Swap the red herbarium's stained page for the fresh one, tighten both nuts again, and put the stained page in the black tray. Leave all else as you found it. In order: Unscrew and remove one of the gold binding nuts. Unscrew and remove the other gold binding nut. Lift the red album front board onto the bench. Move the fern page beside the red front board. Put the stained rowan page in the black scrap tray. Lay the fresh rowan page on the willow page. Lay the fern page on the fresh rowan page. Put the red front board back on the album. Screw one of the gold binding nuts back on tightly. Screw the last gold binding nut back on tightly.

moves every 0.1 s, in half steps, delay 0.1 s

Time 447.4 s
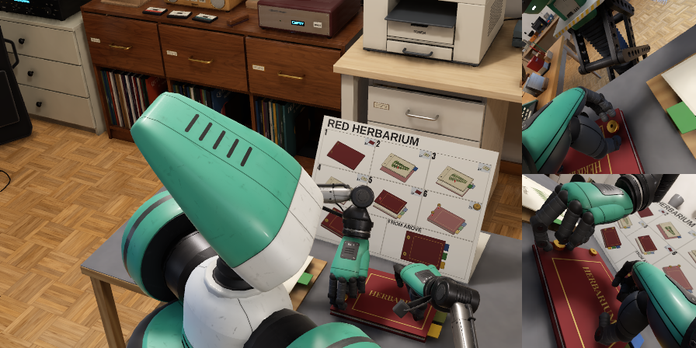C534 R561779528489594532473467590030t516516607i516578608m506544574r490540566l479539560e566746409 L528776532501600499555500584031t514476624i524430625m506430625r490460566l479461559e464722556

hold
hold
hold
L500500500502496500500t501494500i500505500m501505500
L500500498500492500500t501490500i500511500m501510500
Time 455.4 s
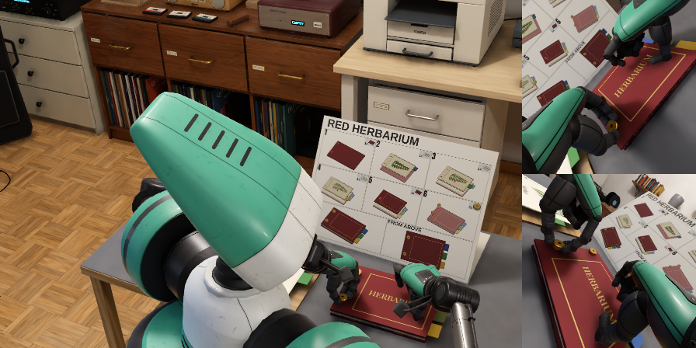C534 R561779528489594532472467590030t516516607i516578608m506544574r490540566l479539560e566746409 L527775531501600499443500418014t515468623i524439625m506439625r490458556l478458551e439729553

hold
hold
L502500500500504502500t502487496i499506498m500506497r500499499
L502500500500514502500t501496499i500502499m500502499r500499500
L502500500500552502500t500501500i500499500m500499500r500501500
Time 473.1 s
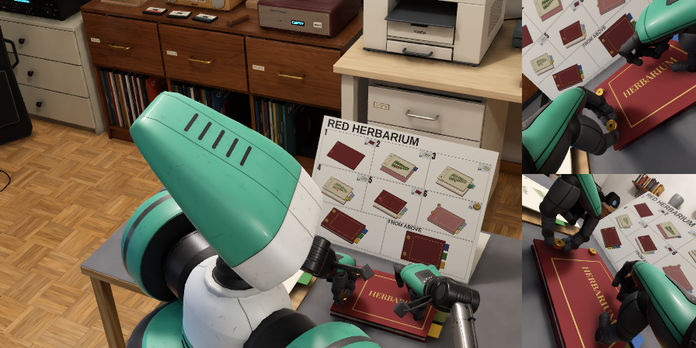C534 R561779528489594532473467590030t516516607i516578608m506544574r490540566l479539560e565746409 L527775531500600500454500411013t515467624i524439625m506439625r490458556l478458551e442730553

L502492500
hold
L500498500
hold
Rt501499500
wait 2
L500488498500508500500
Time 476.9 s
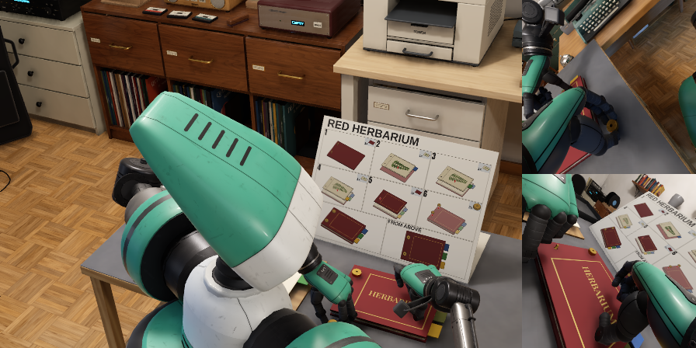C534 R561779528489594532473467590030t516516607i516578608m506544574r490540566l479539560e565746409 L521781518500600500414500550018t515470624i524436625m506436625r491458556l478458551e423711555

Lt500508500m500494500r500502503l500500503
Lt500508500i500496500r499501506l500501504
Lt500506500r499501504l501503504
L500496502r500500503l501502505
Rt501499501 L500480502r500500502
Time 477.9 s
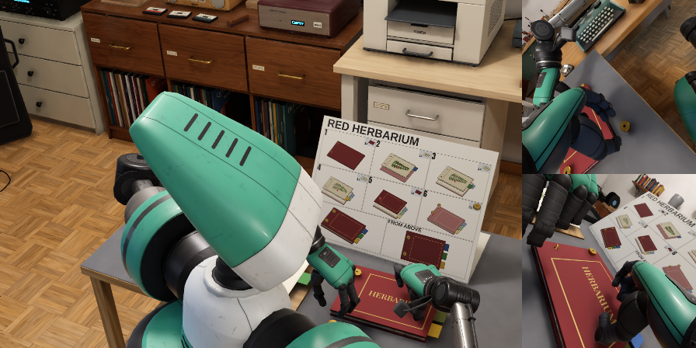C534 R561779528489594532472467590030t516516607i516578608m506544574r490540566l479539560e566746409 L522770522500600500425500566032t515477624i524431625m506430625r490460565l478461560e425709556

L526498548500570500500
L526502548500572500500
L524502548500570500500
L524502548500570502500
L524502550502572502500
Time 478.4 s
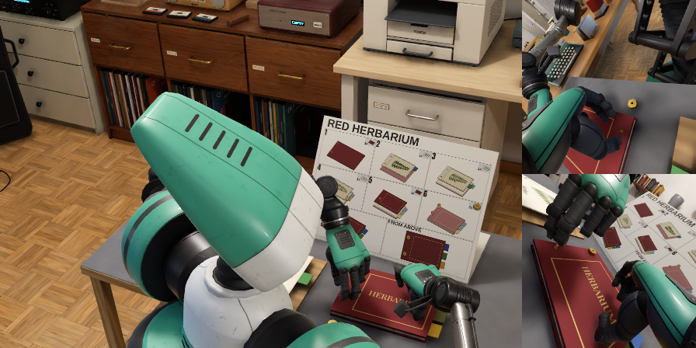C534 R561779528489594532472467590030t516516607i516578608m506544574r490540566l479539560e566746409 L529769533500600499477501597031t515476624i524430625m506430625r490460566l478461560e444718558

L526504550502572500500
L526504548502572500500e594502494
Rt500499500 L524504548502570502500
L524502548504568502500
L522504546504566500500e578476492
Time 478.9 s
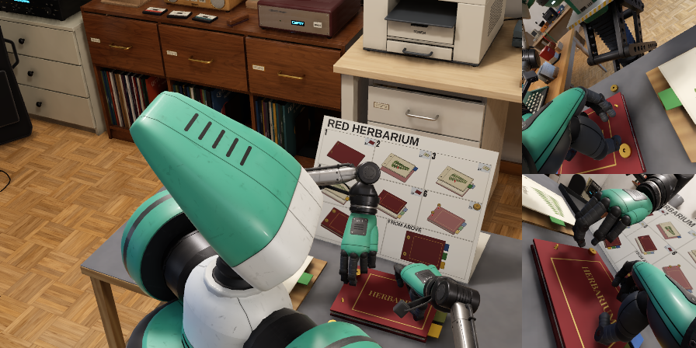C534 R561779528489594532473467590030t516516607i516578608m506544574r490540566l479539560e565746409 L535770545500600499539501592031t515476624i524430625m506430625r490460566l478461560e467720556

L518502538504554500500e562464496
L514502530504540500500e544468496
L508502516502522500500e524482496
L502502506
L500500502
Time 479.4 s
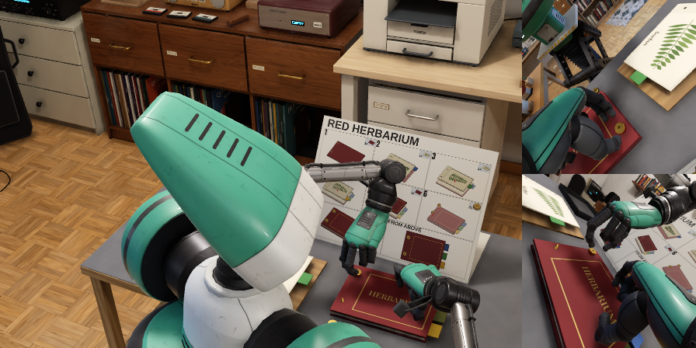C534 R561779528489594532473467590030t516516607i516578608m506544574r490540566l479539560e566746409 L538770551500600499565500576031t515476624i524430625m506430625r490460566l478461560e477714555

hold
L500502502
L498514502e500496502
L496524502e500494502
L498528502e502498500
L500524502
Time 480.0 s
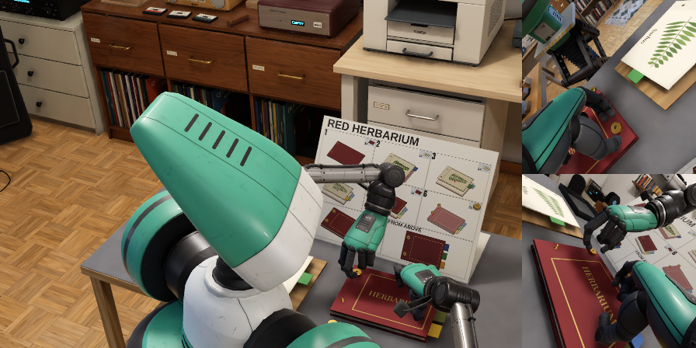C534 R561779528489594532473467590030t516516607i516578608m506544574r490540566l479539560e566746409 L537774551500600500565500576031t515476624i524430625m506430625r490460566l478461560e477713555

L500514500
hold
Rt501499500
hold
Lt500499500i500502500m500503500
L500502500500496500500t500493500i500507500m500508500
L502502500500492500500t500490500i500511500m500511500
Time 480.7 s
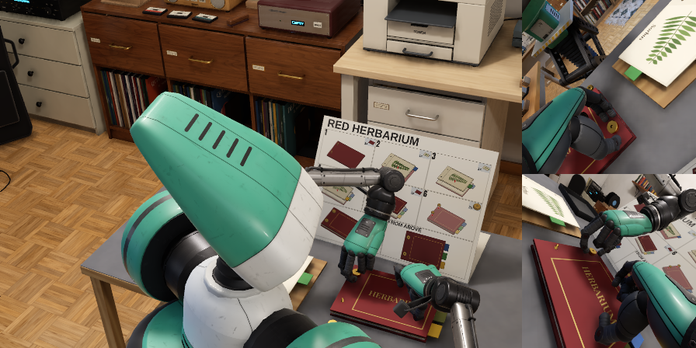C534 R561779528489594532473467590030t516516607i516578608m506544574r490540566l479539560e566746409 L537776551500600500564500577026t515474624i524433625m506433625r490460566l478461560e477714555

L502500500500490500500t500490500m500505500
L500500500500490500500t500497500m500505500
L500500502500490500500t501497499i499502499m500503498
L500500502500490500500t502486495i498506497m500508496r500500497l500500498
L502500502500490500500t503475490i498511495m500512493l501500497
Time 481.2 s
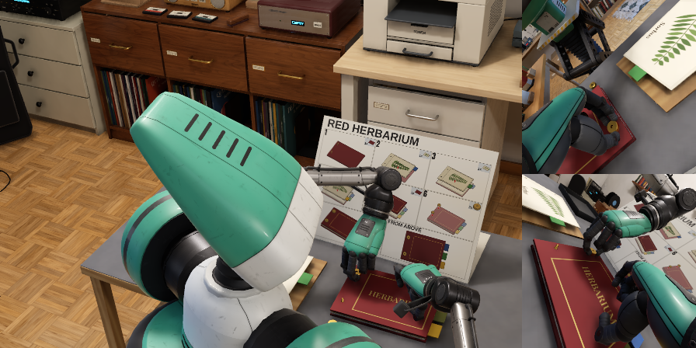C534 R561779528489594532472467590030t516516607i516578608m506544574r490540566l479539560e566746409 L537776551500600500557500582015t515469624i524439625m506439625r490460565l478461559e475714555

L502500500500484500500t503475490i498512496m499513494r500500497
L500500500500450500500t504475490i498513496m499514494r500500497l501499497
L500500500500412500500r500500497
L498500500500390500500r500500497l500500498e408500520
L498500500498386500500t503475490i497513495r500500497l500500498
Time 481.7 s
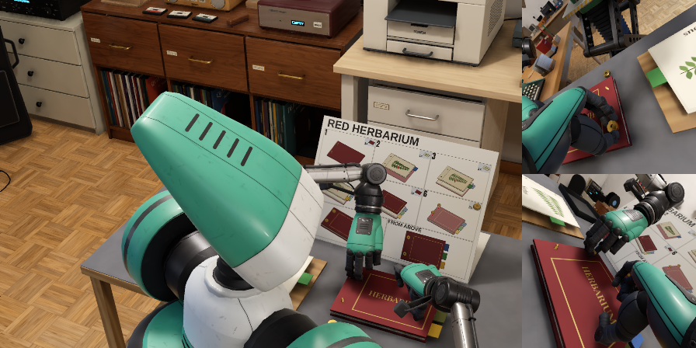C534 R561779528489594532472467590030t516516607i516578608m506544574r490540566l479539560e566746409 L537776551500600501507499600013t515467624i524440625m506440625r490460561l479460555e464715558

L498500500498386498500
L500500500500386498500r500499497l500499498
L500500500500386498500e400472500
L500500500498388498500
L500500500498398498500r499499499l500499498
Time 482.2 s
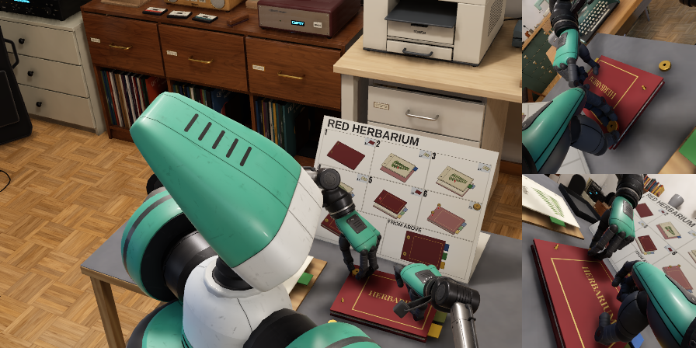C534 R561779528489594532472467590030t516516607i516578608m506544574r490540566l479539560e566746409 L537776552499600500420499559013t515468624i524440625m506440625r490459557l479459552e439711560

L498500498500410498500
L500500498500418500500
L500500496500420500500r500498499
L500500496500420500500e490514494
L500500496500414500500e500532494
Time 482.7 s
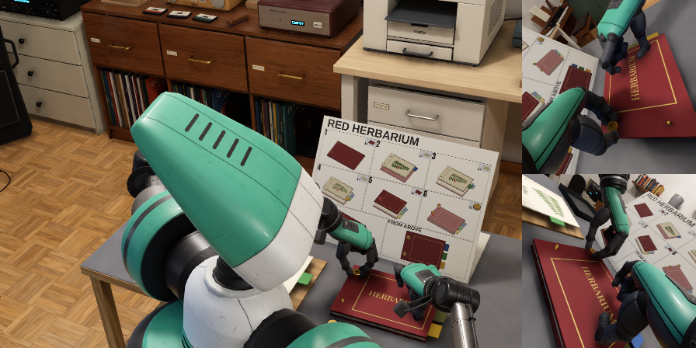C534 R561779528489594532472467590030t516516607i516578608m506544574r490540566l479539560e566746409 L537776551499600500401499488013t515467624i524440625m506440625r490457556l478458551e431709558

L502500498500400500500
L502500498502390500500e546558496
L504500498502386500500
L502500500502406500500
L502498500502448502500
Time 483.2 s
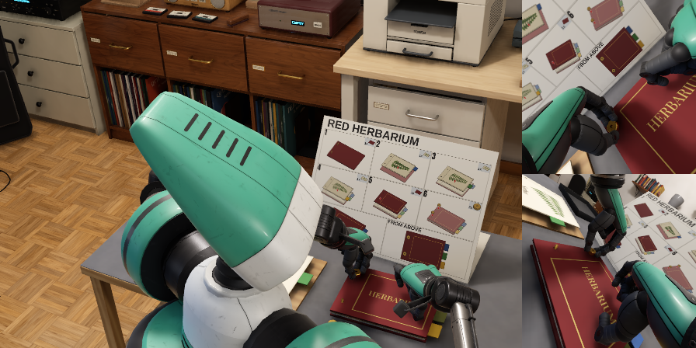C534 R561779528489594532472467590030t516516607i516578608m506544574r490540566l479539560e566746409 L537776551501600499447500415013t515468624i523440625m506440625r490457556l478458551e441722557

hold
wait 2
Rt500499500 L502500500500500500500
Lt502486495i499507498m500507497
Rt500499500 L502500500500504500500t500499500i500501500m500501500
L502500500500528500500t500501500i500499500m500499500
